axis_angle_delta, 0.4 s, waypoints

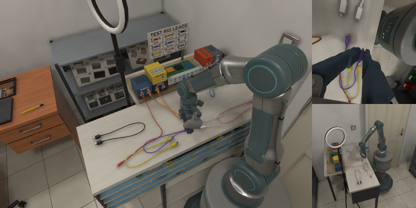R 348 65 69, -19 2 -98, -97 16 19, 10. Base. Camera -101 427 873, 63 -27 -73, -45 -89 -6

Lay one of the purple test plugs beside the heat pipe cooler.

position: 0.8 8.6 6.2; rotation: 0.02 -0.01 -1.00 27.9; gripper: 0.0
base: 0.0 0.0 0.0
